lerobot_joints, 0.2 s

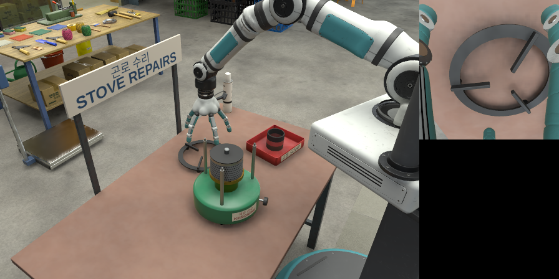R joints -19 64 73 3 45 -120, 659 220 747, -3 2 -100, -73 68 4, 158, tips 0 -90 147, 86 -28 147, 53 73 147, -53 73 147, -85 -28 147. Torso joints 678. Base. Camera -316 791 1476, 71 -42 -56, -52 -85 -2
{"j1.pos": -19.4, "j2.pos": 63.7, "j3.pos": 72.7, "j4.pos": 2.6, "j5.pos": 44.7, "j6.pos": -119.7, "grip.pos": 100, "thumb_x.pos": 0.0, "thumb_y.pos": -90.4, "thumb_z.pos": 146.7, "index_x.pos": 85.7, "index_y.pos": -27.9, "index_z.pos": 146.7, "middle_x.pos": 53.2, "middle_y.pos": 73.2, "middle_z.pos": 147.1, "ring_x.pos": -52.5, "ring_y.pos": 72.7, "ring_z.pos": 146.7, "little_x.pos": -85.3, "little_y.pos": -28.0, "little_z.pos": 146.8, "t1.pos": 677.8, "forward.pos": 0.0, "left.pos": 0.0, "turn_left.pos": 0.0}

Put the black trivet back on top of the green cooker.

{"j1.pos": -19.4, "j2.pos": 67.5, "j3.pos": 70.5, "j4.pos": 2.5, "j5.pos": 42.6, "j6.pos": -119.7, "grip.pos": 100, "thumb_x.pos": 0.0, "thumb_y.pos": -90.3, "thumb_z.pos": 146.8, "index_x.pos": 85.9, "index_y.pos": -27.8, "index_z.pos": 146.9, "middle_x.pos": 53.3, "middle_y.pos": 73.0, "middle_z.pos": 147.1, "ring_x.pos": -53.1, "ring_y.pos": 72.9, "ring_z.pos": 147.2, "little_x.pos": -86.0, "little_y.pos": -27.9, "little_z.pos": 147.0, "t1.pos": 677.9, "forward.pos": 0.0, "left.pos": 0.0, "turn_left.pos": 0.0}
